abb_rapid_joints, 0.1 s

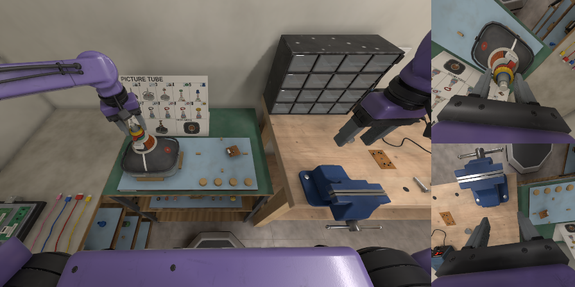R joints 155 83 58 122 -3 -151 102, 351 -348 1098, 0 0 -100, -3 100 0, 60. L joints 150 43 29 105 -28 -85 82, 489 278 992, 0 0 -100, -41 91 0, 48. Torso joints 696. Base. Camera 123 -1 1402, 58 -1 -81, -1 -100 0
T_ROB_R: MoveAbsJ [155.0,82.9,58.4,121.9,-2.9,-150.5,102.4], vmax, fine, tool0;
T_ROB_R: g_MoveTo 59.9;
T_ROB_L: MoveAbsJ [149.7,42.8,28.7,104.7,-28.3,-85.0,81.8], vmax, fine, tool0;
T_ROB_L: g_MoveTo 48.2;
Set_torso [695.6];
Set_base [0.0,0.0,0.0];

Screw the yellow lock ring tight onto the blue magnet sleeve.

T_ROB_R: MoveAbsJ [154.9,83.0,58.5,122.0,-3.1,-150.4,102.3], vmax, fine, tool0;
T_ROB_L: MoveAbsJ [153.5,36.5,21.7,104.7,-23.3,-79.2,107.8], vmax, fine, tool0;
Set_torso [696.5];
Set_base [-0.1,-0.1,0.0];
